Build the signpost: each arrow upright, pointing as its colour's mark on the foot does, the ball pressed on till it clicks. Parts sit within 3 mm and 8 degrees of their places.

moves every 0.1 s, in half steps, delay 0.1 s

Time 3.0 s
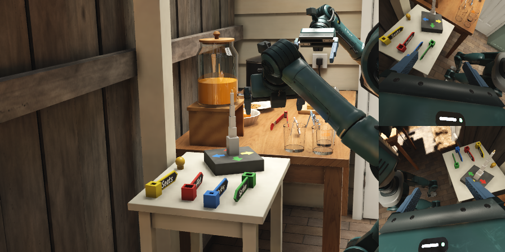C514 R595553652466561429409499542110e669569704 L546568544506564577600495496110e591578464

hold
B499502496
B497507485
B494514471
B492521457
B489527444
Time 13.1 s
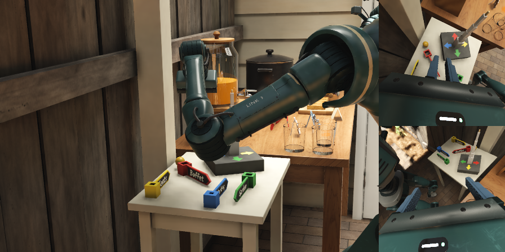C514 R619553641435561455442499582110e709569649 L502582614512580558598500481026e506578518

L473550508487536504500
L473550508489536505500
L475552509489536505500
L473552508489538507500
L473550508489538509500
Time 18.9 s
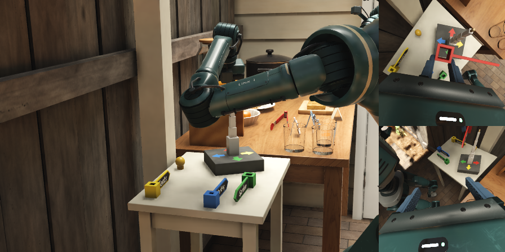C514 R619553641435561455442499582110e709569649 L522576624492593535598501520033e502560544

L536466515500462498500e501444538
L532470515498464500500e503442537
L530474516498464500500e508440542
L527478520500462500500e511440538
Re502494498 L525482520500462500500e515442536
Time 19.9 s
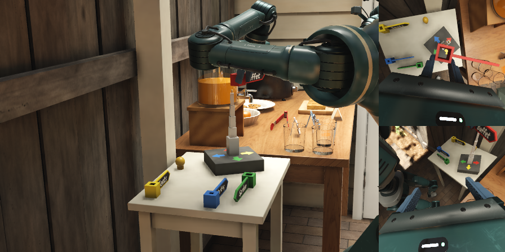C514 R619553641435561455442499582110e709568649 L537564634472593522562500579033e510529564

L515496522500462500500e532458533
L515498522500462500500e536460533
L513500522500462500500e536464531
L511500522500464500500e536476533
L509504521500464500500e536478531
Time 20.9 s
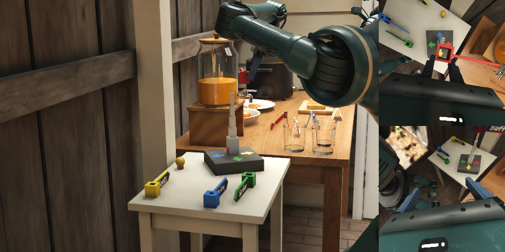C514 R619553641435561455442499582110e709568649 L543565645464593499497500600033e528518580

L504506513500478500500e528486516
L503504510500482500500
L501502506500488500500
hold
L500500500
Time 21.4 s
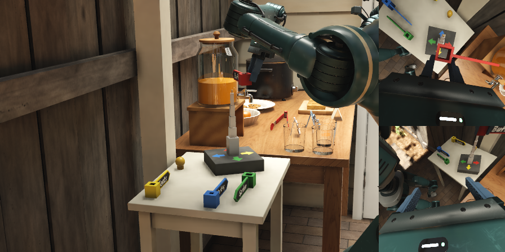C514 R619553641435561455442499582110e709569649 L543566648465593493480500598033e533517583

hold
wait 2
L488500496
L475498492500500502500
L461498488
L458502486502498502500
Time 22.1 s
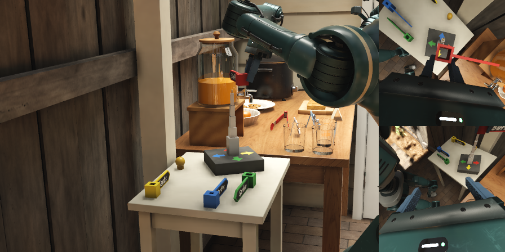C514 R619553641435561455442499582110e709569649 L539565647464593493481500598033e530517581

L462512487
L471524490
L484540496
L496554497
L502570498
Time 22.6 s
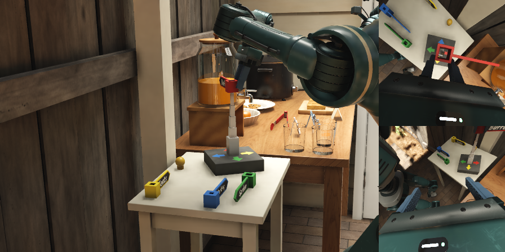C514 R619553641435561455442499582110e709569649 L532574645464593493480499598033e525520579

L502578500
L502580500
L502578500
L500566500
L500550498
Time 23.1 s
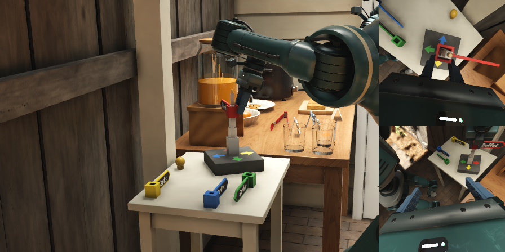C514 R619553641435561455442499582110e709569649 L532594645464593493480499598033e524530581

L500528500
L502512500
hold
L500500500
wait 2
L500500500
L498502500
L498506500
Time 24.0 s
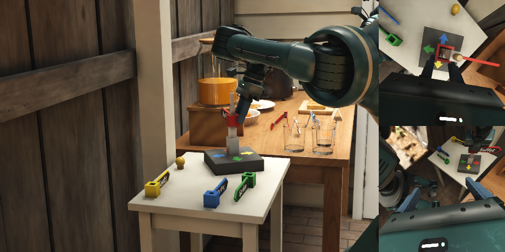C514 R619553641435561455442499582110e709569649 L532598645464593493480499598033e524532581

L498508500
L500510500
L500510500
L502512500
L500512500
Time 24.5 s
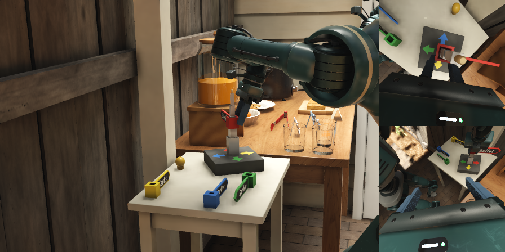C514 R619553641435561455442499582110e709569649 L532600645463593493480499598033e524534581

L500512500
L500512500
L500510500
L500510500
L500510500
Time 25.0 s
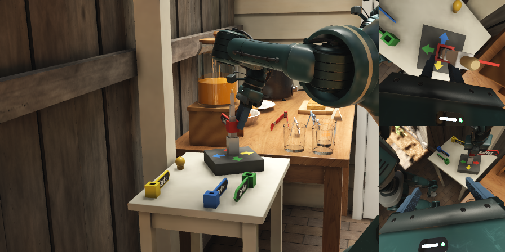C514 R619553641435561455442499582110e709569649 L532604645463593493480499598033e524535582

L502512500
L502512500
L500512500500500498500
L500510500
L500510500
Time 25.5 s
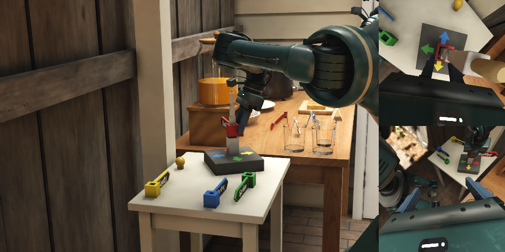C514 R619553641435561455442499582110e709569649 L532607645464593493480499598033e524537582

L502508500
hold
hold
L500504500500500498522
hold
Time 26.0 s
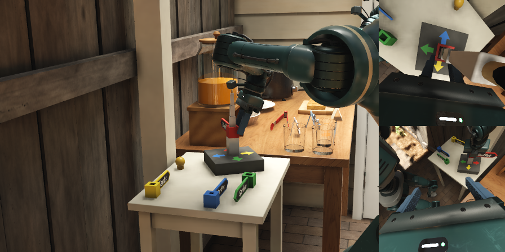C514 R619553641435561455442499582110e709569649 L532608645463593493480499598033e524537582

L500502500
hold
hold
hold
L502492500
L508478501
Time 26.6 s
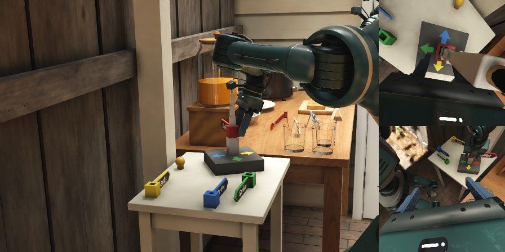C514 R619553641435561455442499582110e709569649 L532608645464593493480499598055e524537582

L516454500500504502500
L526430500500510502500
L527432494500520502500
L520454487500530502500
L511476481500536502500
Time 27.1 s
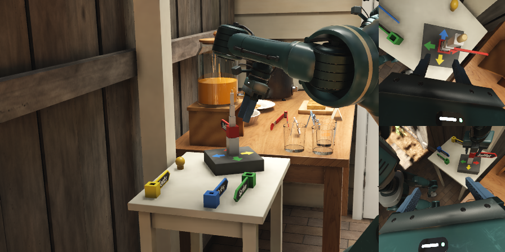C514 R619553641435561455442499582110e709569649 L538594644462593497491499600055e523529580

L507490479499538504500e481480477
L507500479499538504500e481484477
L505506478499538504500e479490475
L503510476502538502500
L502510474502538502500
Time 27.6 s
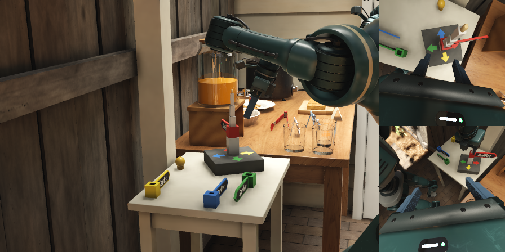C514 R619553641435561455442499582110e709569649 L540593638461591511525500597055e518526573

L502510474502538502500
L500512472501538504500
L498514469501536504500
L499516467502536502500
L497518465504538503500
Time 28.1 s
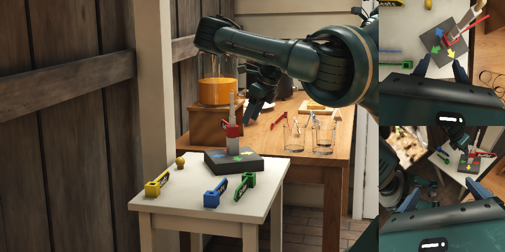C514 R619553641435561455442499582110e709569649 L540596631464590525557500582055e510526563

L493520461504538503500e471502447
L492522456504538503500
L490522454504538503500
L489522452504538503500
L485522449506538503500
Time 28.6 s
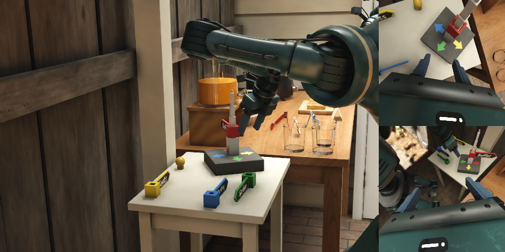C514 R619553641435561455442499582110e709569649 L538602620473588539582500557055e502528547

L485520447506538503500
L487518448506536503500e481512406
L487516448506536503500
L489512450506538501500e496526396
L489510450506538501500e502538385
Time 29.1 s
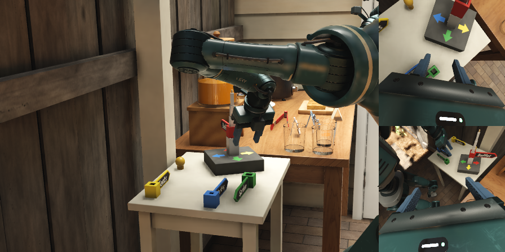C514 R619553641435561455442499582110e709568649 L534607606487585551597500525055e498534521

L491510452506538501500e512544389
L493508452506538501500e521538394
L492508456506538501500e527524409
L496512459506538501500e527518423
L497516463506538501500e525514437
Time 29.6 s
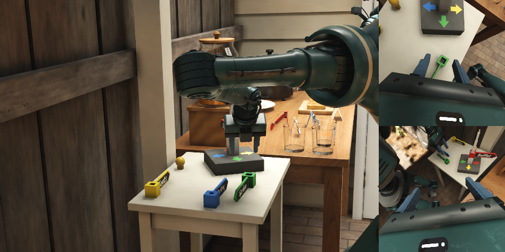C514 R619553641435561455442499582110e709568649 L532610593506582557600500491055e503542494

L500522472504536501500e517510462
L504532484504532501500e506506489
L508538497502524500500e494504513
L511536508500514498500e490506527
L509524511500506500500
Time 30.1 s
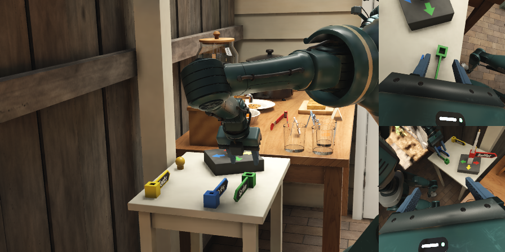C514 R619553641435561455442499582110e709568649 L533618588521580556593500464055e504544492

hold
L500502502
hold
hold
hold
L501510504
